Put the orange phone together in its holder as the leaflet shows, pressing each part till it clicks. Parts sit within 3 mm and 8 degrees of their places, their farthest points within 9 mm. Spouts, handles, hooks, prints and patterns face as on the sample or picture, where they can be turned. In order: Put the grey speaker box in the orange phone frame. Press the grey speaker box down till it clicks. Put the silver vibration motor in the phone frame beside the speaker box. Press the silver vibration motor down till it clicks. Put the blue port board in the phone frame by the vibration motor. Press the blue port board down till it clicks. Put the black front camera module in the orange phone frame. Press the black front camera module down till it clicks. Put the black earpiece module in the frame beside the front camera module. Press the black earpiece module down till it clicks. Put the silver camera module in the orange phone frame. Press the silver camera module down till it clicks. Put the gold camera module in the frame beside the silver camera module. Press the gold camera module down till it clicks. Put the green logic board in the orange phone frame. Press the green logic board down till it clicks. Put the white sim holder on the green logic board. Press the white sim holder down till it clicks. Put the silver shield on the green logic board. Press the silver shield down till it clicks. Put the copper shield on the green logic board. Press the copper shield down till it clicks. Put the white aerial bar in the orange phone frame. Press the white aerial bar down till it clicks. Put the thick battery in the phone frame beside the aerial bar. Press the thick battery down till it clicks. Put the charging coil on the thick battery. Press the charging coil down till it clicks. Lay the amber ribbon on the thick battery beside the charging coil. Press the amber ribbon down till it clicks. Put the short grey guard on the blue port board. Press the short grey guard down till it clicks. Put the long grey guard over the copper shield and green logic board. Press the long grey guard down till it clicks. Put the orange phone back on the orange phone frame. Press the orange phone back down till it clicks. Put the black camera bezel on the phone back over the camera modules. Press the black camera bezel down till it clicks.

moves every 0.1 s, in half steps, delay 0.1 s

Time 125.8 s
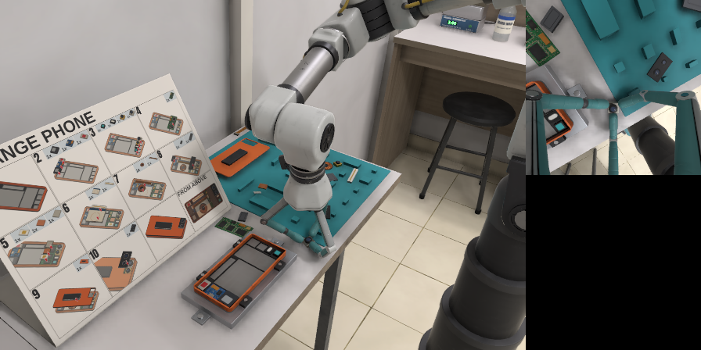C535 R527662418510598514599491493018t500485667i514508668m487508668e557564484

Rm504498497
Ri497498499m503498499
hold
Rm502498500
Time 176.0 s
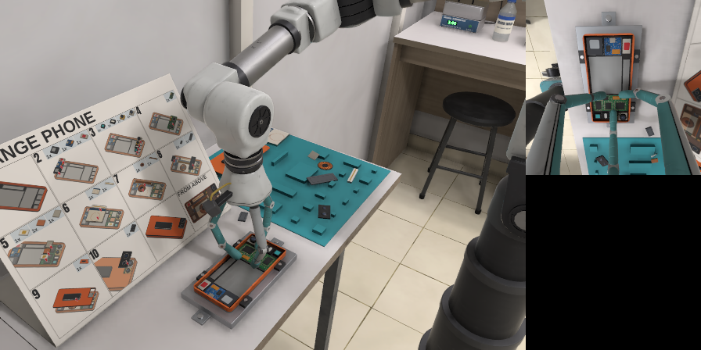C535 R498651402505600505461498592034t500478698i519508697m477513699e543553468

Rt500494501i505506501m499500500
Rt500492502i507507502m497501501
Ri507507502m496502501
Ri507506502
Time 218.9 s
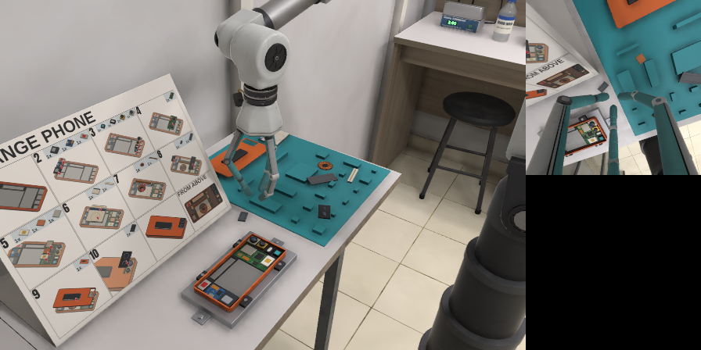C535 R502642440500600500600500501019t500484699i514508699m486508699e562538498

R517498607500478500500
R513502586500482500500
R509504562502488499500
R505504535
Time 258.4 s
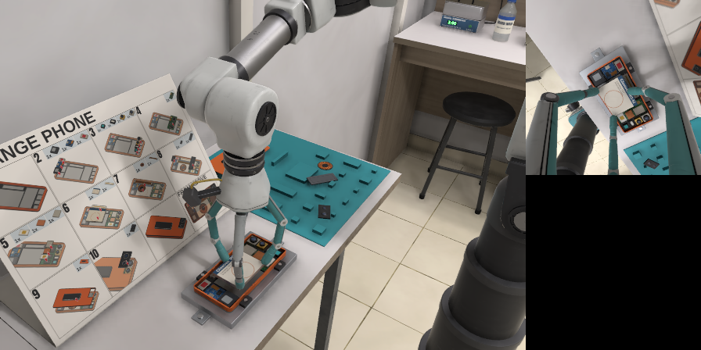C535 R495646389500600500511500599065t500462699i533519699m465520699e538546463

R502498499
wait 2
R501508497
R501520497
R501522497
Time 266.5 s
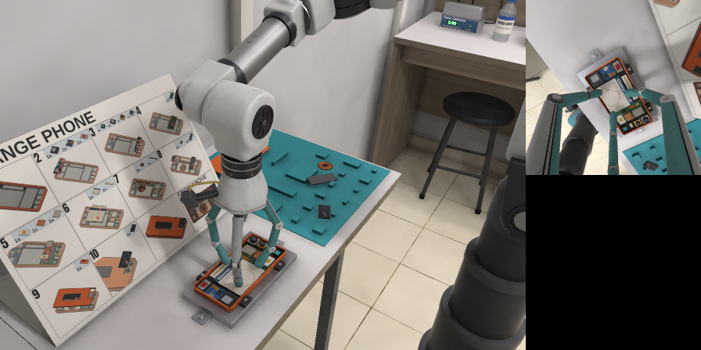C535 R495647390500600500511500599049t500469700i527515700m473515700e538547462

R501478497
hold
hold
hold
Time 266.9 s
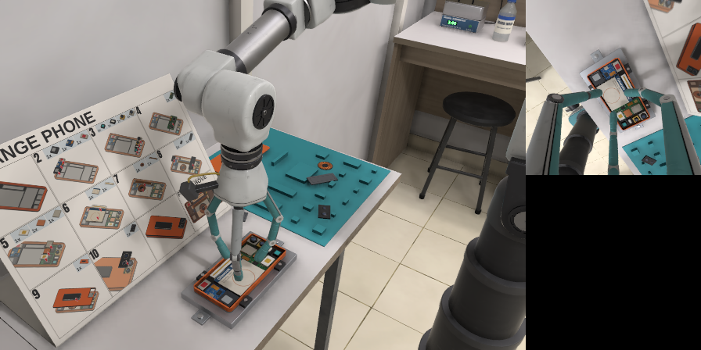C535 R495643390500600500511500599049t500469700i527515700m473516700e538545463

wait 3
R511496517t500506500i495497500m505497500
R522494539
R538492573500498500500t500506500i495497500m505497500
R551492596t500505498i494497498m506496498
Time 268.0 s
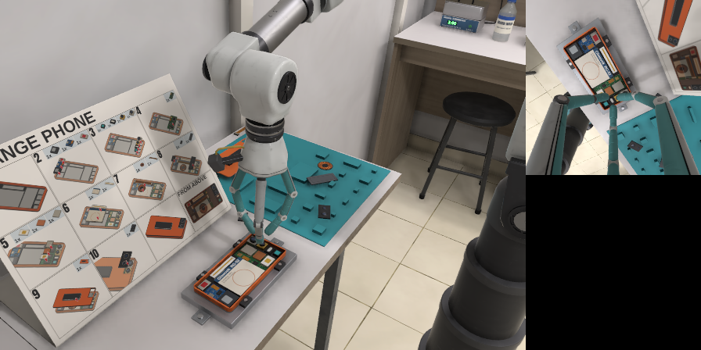C535 R504642409499600500510500599017t500484697i512507697m488507697e548541482

R564496619499496498500
R564496619
R564498619
R564498619502498499500
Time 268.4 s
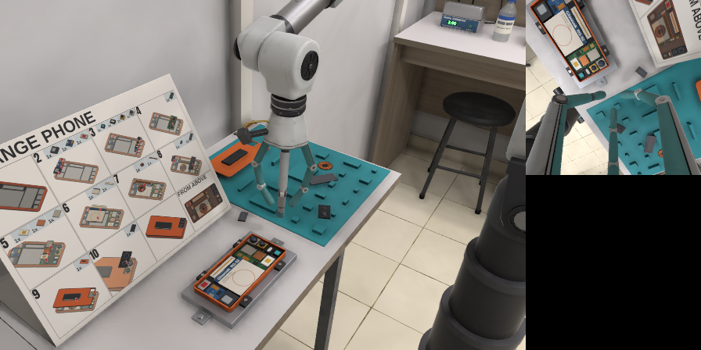C535 R513641426499600499509501600033t500477700i520511700m480512700e562539498

R562498620e606476573
R562498620502496499500
R564498619
R563498617
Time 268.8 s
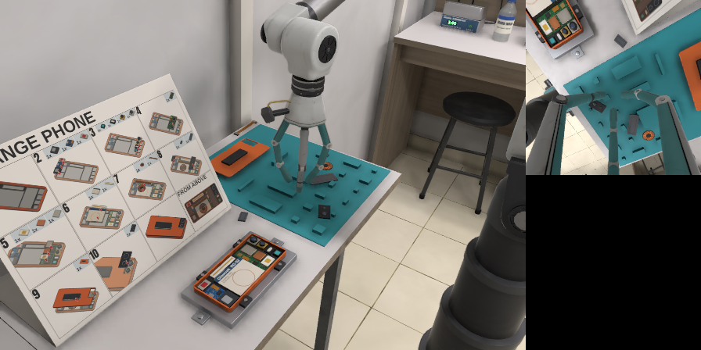C535 R525641449500600500507500600033t500477700i520511700m480512700e579535511

R564500619502498499500
R563502617
R561502614502498499500e616486532
R557502604500498500500
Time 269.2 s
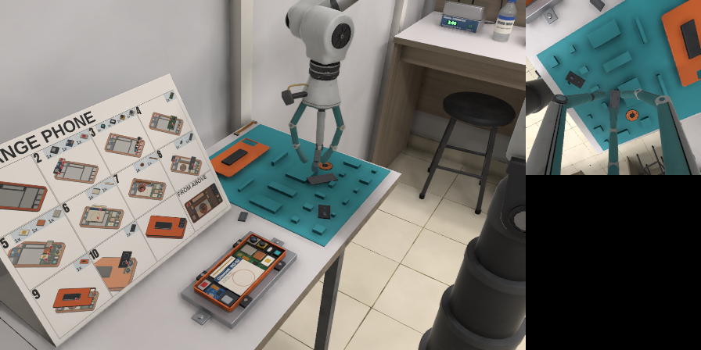C535 R535642468500600500506500600033t500477700i520511700m480512700e599533519

R546502585
R535504561
R518502534
R507500514
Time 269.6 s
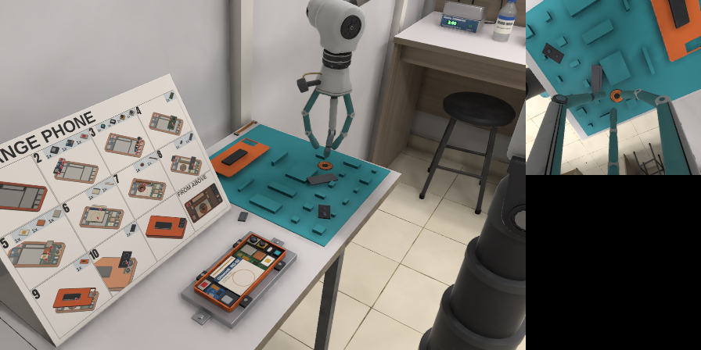C535 R543642484500600499505501600033t500477700i520511700m480512700e614532522

hold
hold
hold
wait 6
R501536497502498499500
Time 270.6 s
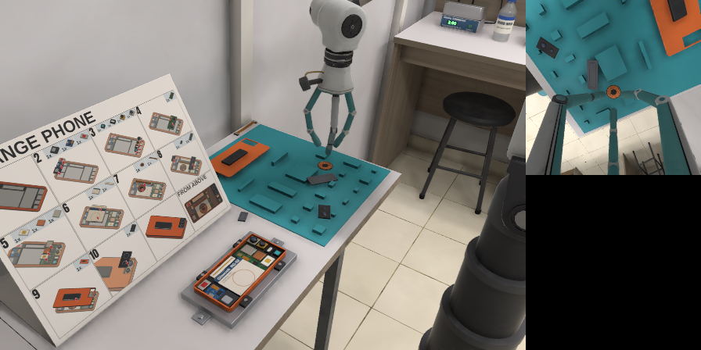C535 R544643486500600499505501600033t500477700i520511700m480512700e616532522

R501568497
R503574498
R502554499
R503530498
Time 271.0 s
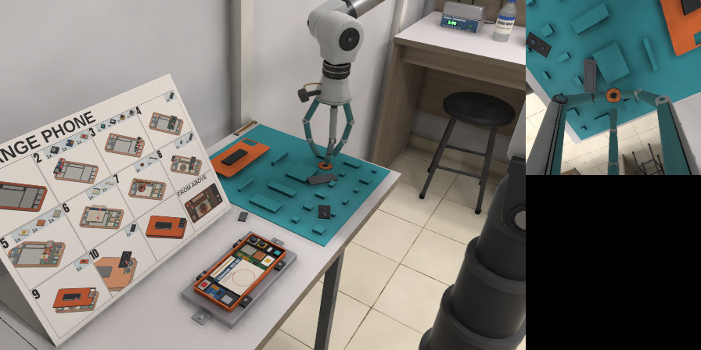C535 R544651486501600500504500600033t500477700i520511700m480512700e613536522

R502516496
hold
hold
hold
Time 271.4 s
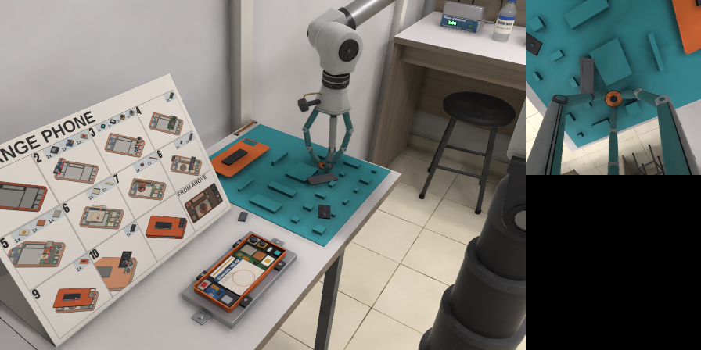C535 R544655486500600500504500600033t500477700i520511700m480512700e612538522

Rt500505500i496498500m504497500
Rt500505499i495497499m506497499
Rt500508498i491494497m510494497
Rt500507498i491495497m510494497
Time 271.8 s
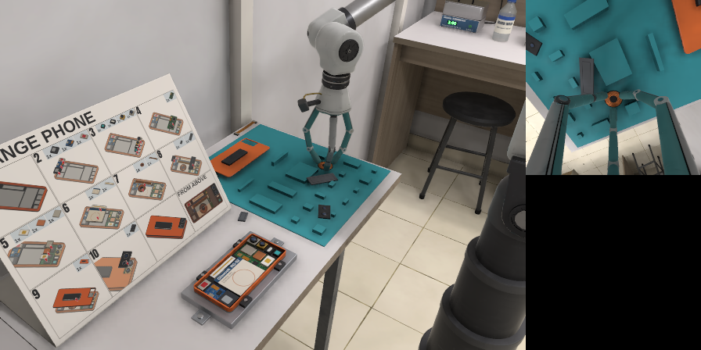C535 R544655486500600500504500600028t500480700i517510699m481511700e612538522

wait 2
R501494497
R501488497
R499480498
R501472497e509482503
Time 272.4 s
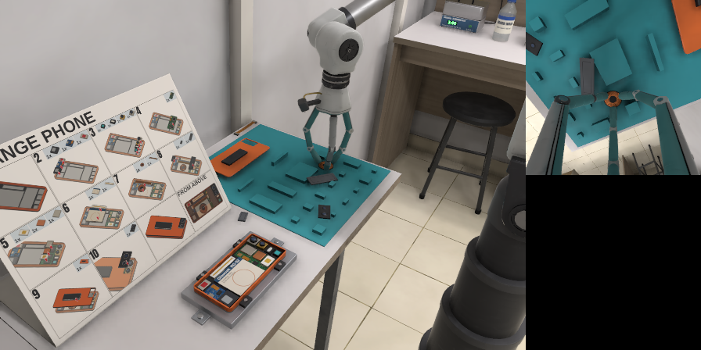C535 R544654486500600500504500600025t500482699i516509699m483510699e612538522

R501466497
R501464497
R501472497
R501482497
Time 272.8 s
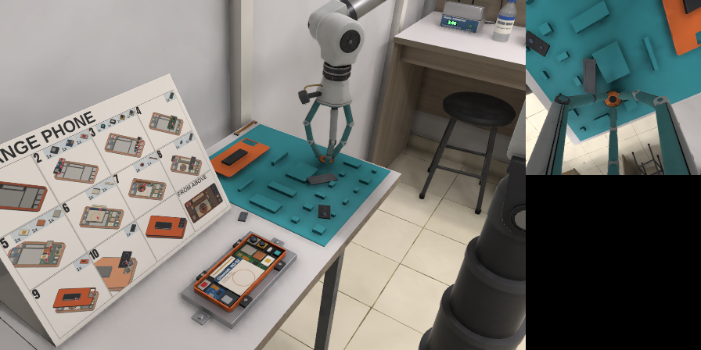C535 R544649486500600500504500600025t500482699i516509699m483510699e613535522

hold
hold
hold
hold
R491492480
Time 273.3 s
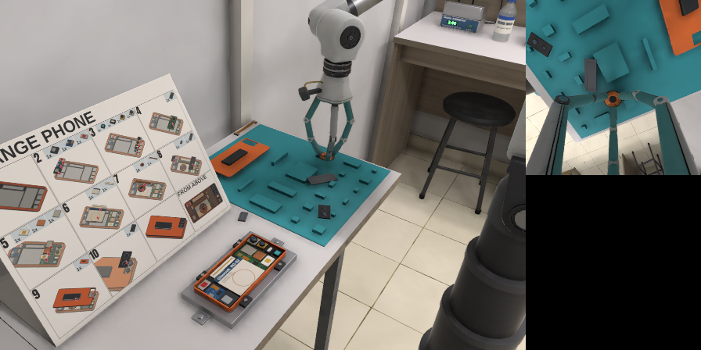C535 R544648486500600500504500600025t500482699i516509699m483510699e614534522

R481486458
R464482426
R451480400
R444484383500502500500e398504475
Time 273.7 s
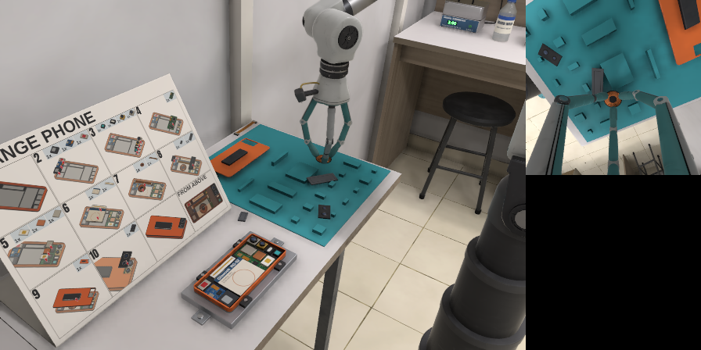C535 R541646479500600500504500600025t500482699i516509699m483510699e609534521

R439486375
R440488374500504500500
R440490374
R440494374
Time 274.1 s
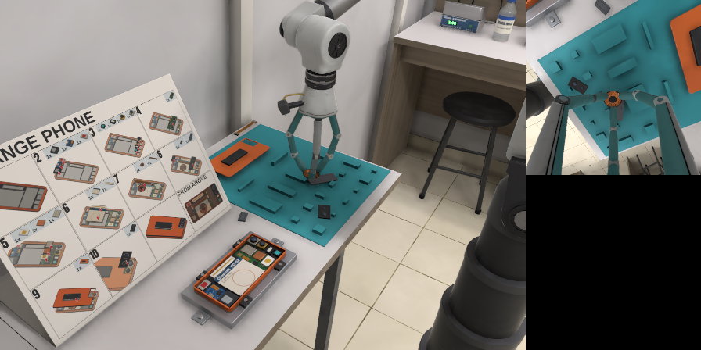C535 R531644459501600500506500600025t500482699i516509699m483510699e591535516

R440494374499504503500
R440496374
R439496372e398516425
R440498374500502500500
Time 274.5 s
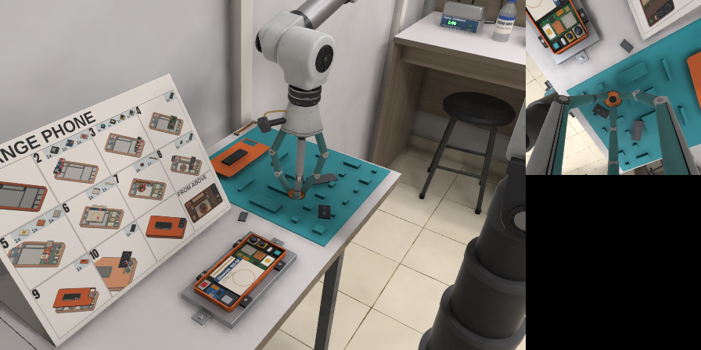C535 R521644439500600500507500600025t500482699i516509699m483510699e573538507

R440500374500504500500
R440502374
R439502375
R439504375499502503500
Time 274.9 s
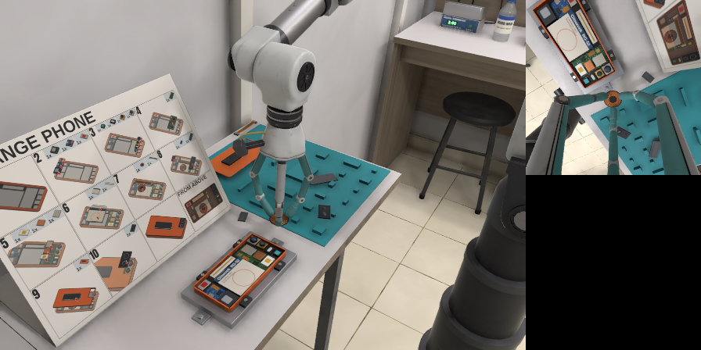C535 R511644419500600500509500600025t500482699i516509699m483510699e556541492

R440506374
R444508379498504501500
R448508388
R458510410
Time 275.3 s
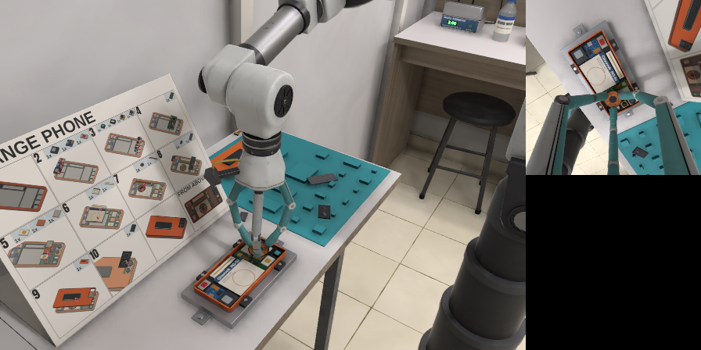C535 R501645400500600500510500599025t500482699i516509699m483510699e544545475

R469510434
R483506461
hold
hold
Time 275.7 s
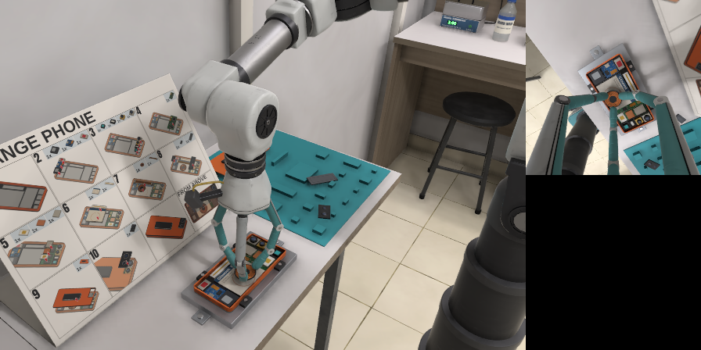C535 R496647389500600500511500599025t500482699i516509699m483510699e539548463

R501498497501500502500
hold
hold
hold
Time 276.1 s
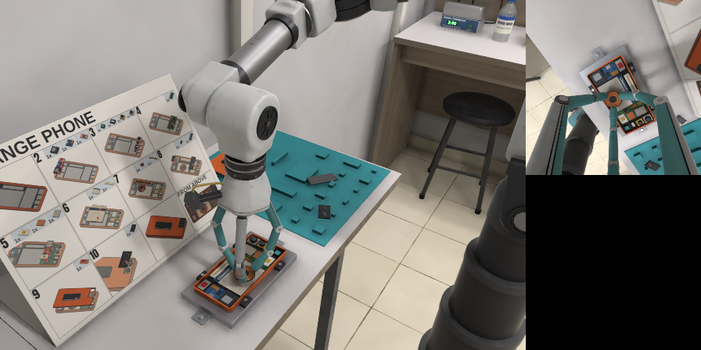C535 R496647389500600500511500599025t500482699i516509699m483510699e539548463

R500506500
R500512500
R500514500
R500512500
hold
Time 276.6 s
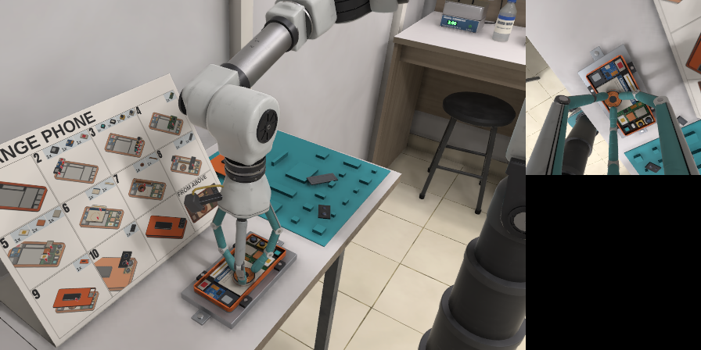C535 R496648389500600500511500599025t500482699i516509699m483510699e539549463

hold
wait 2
Rt500503499i495497498m505497498
Rt500499500i500500499m501499500
Rt500496500i503502500m497501500
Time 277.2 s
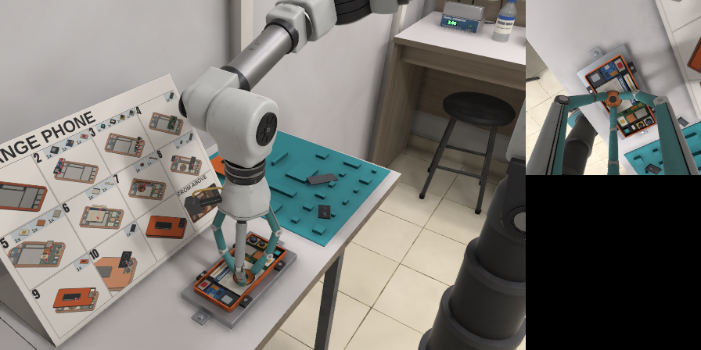C535 R496649389500600500511500599025t500482699i516509699m483510699e539549462

Rt500496501i504502501
Rt500496501m496502501
R501498497
R501494497m500501500
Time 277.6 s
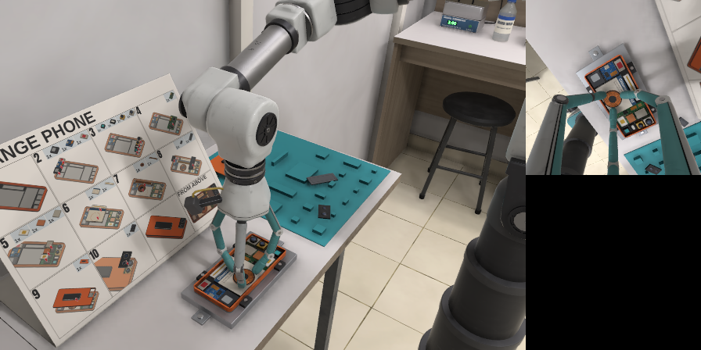C535 R496649389500600500511500599031t500478699i519511699m481511699e539550462

R501490497t500501500
R501488497
R501490497
hold
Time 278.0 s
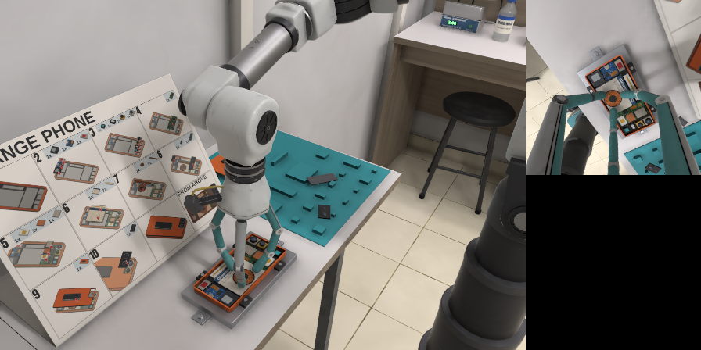C535 R496649389499600500511500599032t500478700i520511700m481512699e539549463

Rt500499500
hold
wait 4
Rt500506500i495498500m504497500
hold
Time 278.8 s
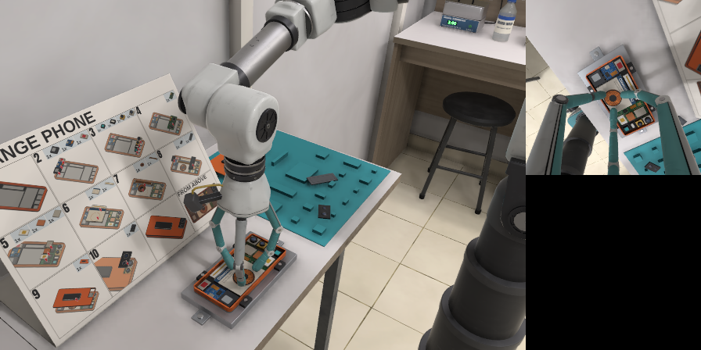C535 R495648389499600500511500599033t500477700i520511700m481512699e539549463

Rt500505500i495498500
Rt500504499i496497499m504498499
Rt500510497i488493496m511493496
R502498496t500500499i500499500m501499500
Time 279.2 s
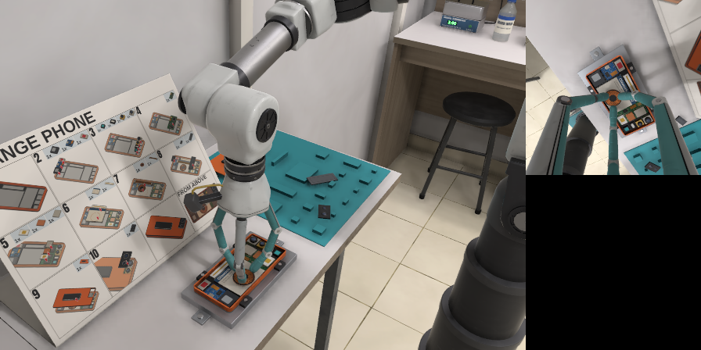C535 R496648389500600500511500599018t500485699i513508699m486508699e539549463

Rt500497501i503502501
R502496496501500497500
R501500497
R501504497
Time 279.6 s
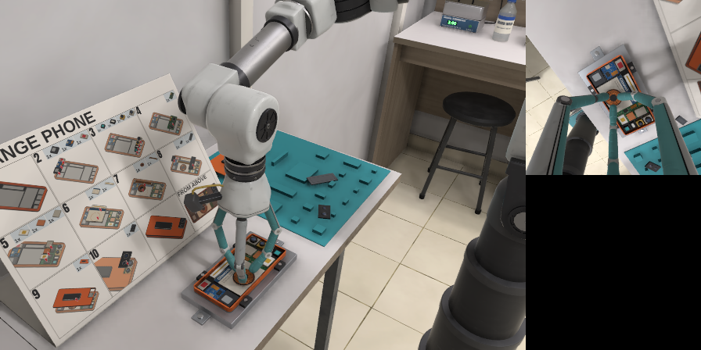C535 R496648389500600500511500599019t500484699i513508699m486508699e539549462

R501514497
R501524497
R502532499
R502540499
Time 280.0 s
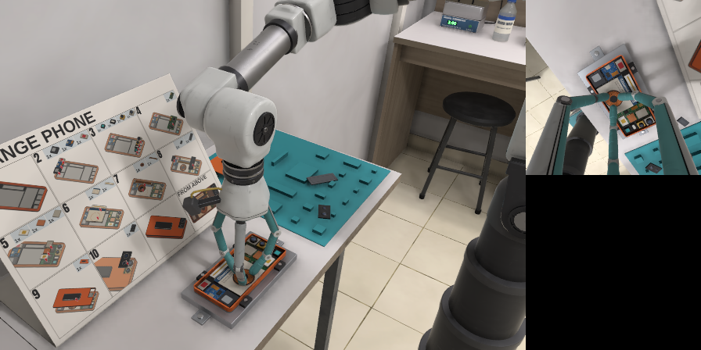C535 R496649389501600500511500599019t500484699i514509699m486508699e539550462

R503544501i501499501
R501542502t500502500i497497500m503498500
R501542502t500508498i489492497m511492497
R501542502502500499500t500517494i478486492m522486492
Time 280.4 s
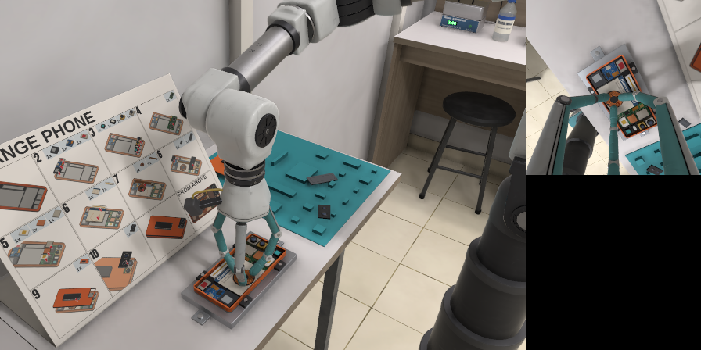C535 R496650389500600499511501599019t500485698i514510698m486509698e539550461

Rt500526489i467479484m533480484
Rt500521493i478486489m523486489
R502530511t500517495m521489491
R502506511t500521493i475486487m526487487
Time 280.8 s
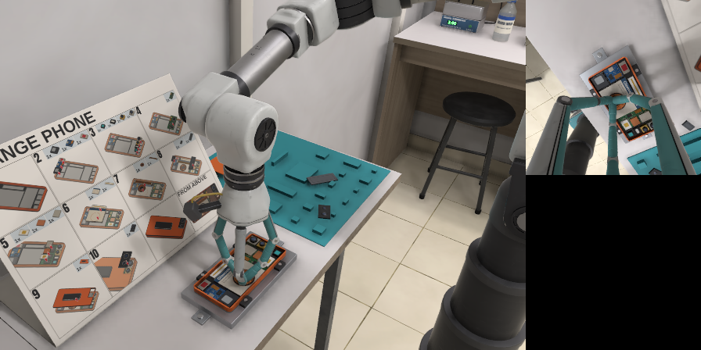C535 R495651387500600499511502599000t500493694i503501693m496501693e539551461

R505482514504502499500i474486487
R514472524506512498500i475487487
R525466534506526498500t500518494i477487489m524488489
R533468555509550499500t500491505i509505505m491506505
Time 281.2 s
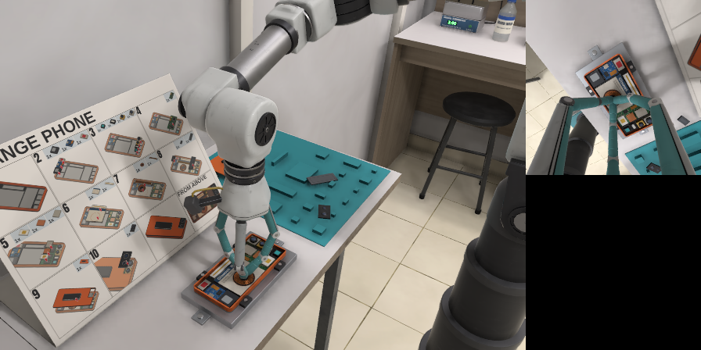C535 R496649390501600500514500599000t500495695i503502695m496502695e539550463

R529476577512572499500
R523484593514586500500
R516486601516592501500
R511490594516584501500t500499500
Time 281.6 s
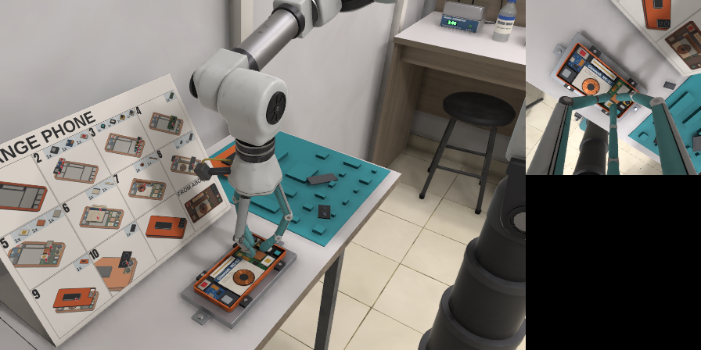C535 R501645403502600506551494586015t500486700i512507699m488507699e542546471

R507494563510558500500
hold
hold
hold
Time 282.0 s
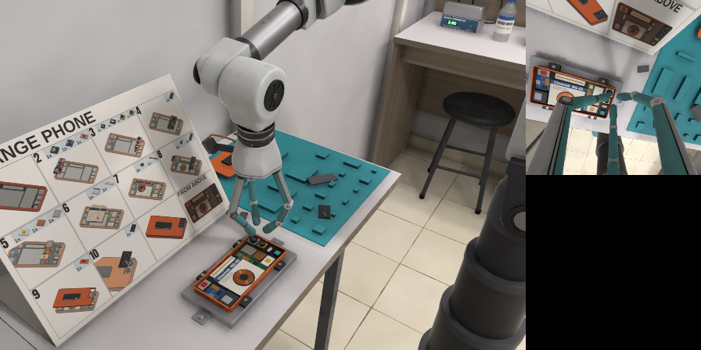C535 R502644414504599510575490566016t500486700i512507699m487507699e545544477

hold
hold
R501498519504518502500
R501498540509538503500
R503496568513562505500
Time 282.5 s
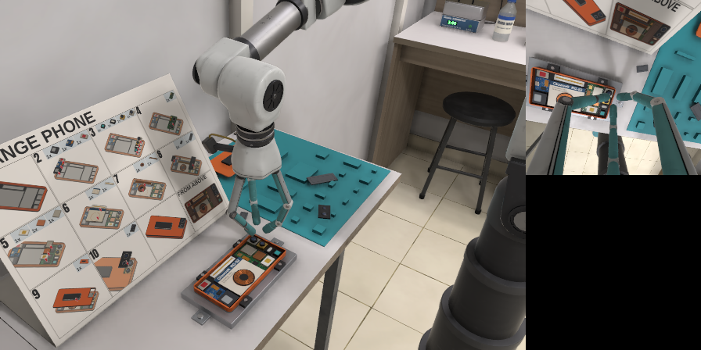C535 R502644414504599511576490564016t500486700i512507699m487507699e545544477

R503496585516576506500
R502496598518586509500
R500496602520590511500
R499496605522592514500
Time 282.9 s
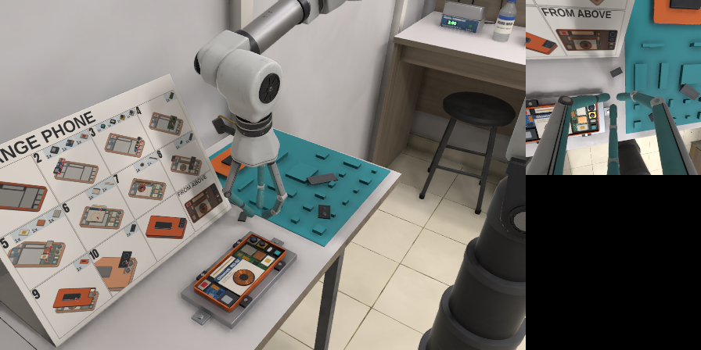C535 R502644428506598516595489529016t500486700i512507699m487507699e549543483

R497496606522592514500
R496498607521592517500
R496498607522592519500
R493500607524590520500
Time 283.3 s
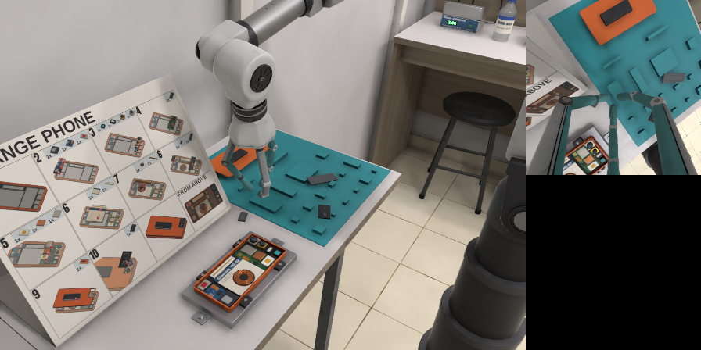C535 R502644443509597523599495484016t500486700i512507699m487507699e553542489

R491500608525590522500
R492500609526588524500
R491500611527588525500
R487502613526588528500
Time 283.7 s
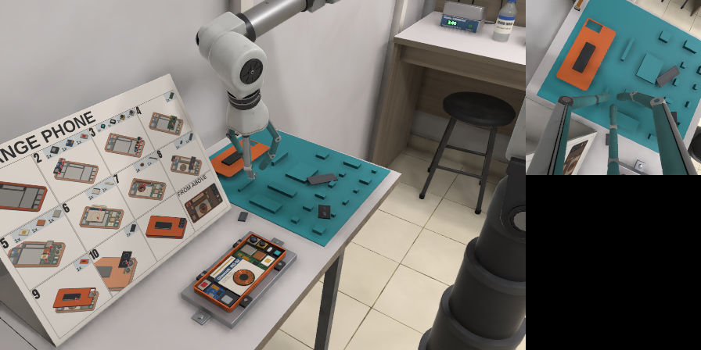C535 R501644464512594531574513433016t500486700i512507699m487507699e557542493

R487502616528588530500
R485504619529586531500
R481504622529584531500
R479506626528582534500
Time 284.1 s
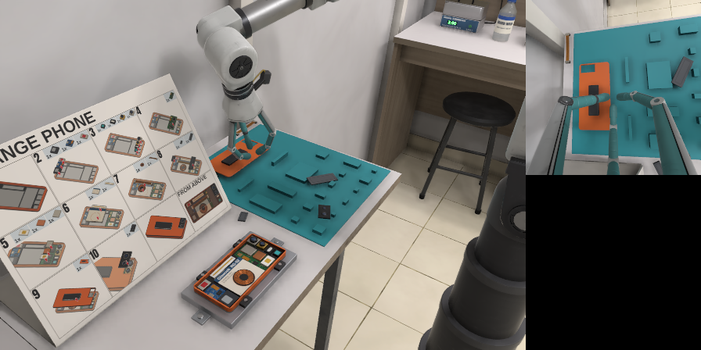C535 R499644484514591538530533411016t500486700i512507699m487507699e560543496

R475506626528580534500
R473508623524570532500
R469510614521558527500
R470510591516540520500
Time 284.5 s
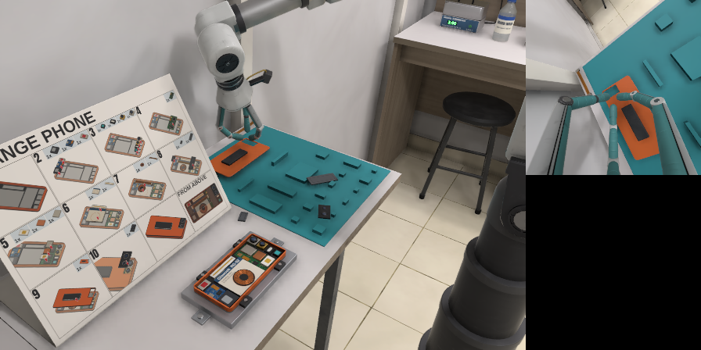C535 R496645502517588544487546412016t500486700i512507699m487507699e561545496

R475506566511524512500
R484502537
hold
hold
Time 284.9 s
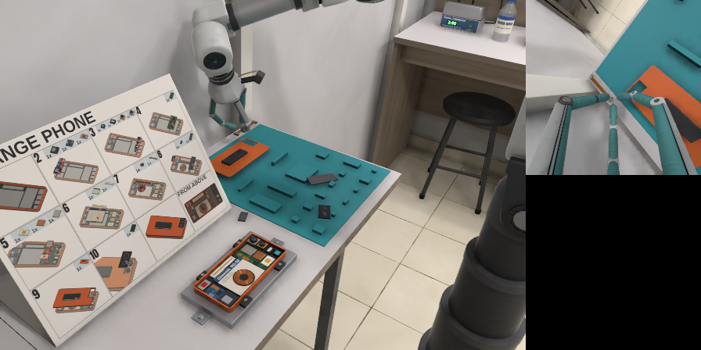C535 R491647518518586547463550422016t500486700i512507699m487507699e559547493

R501498497501500502500
hold
hold
hold
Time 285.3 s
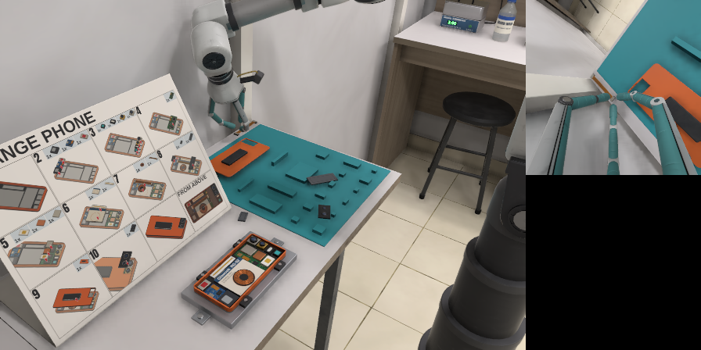C535 R490647519518586548462551422016t500486700i512507699m487507699e559548493

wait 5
R501496497
hold
hold
R498506508
R496518522
R494526531
R493526532
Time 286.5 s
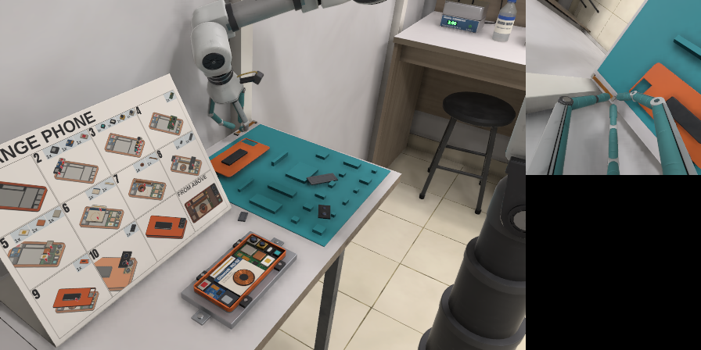C535 R490648520518586548462551422016t500486700i512507699m487507699e558548493

R495522521
R498520508
R501516502
R502510499
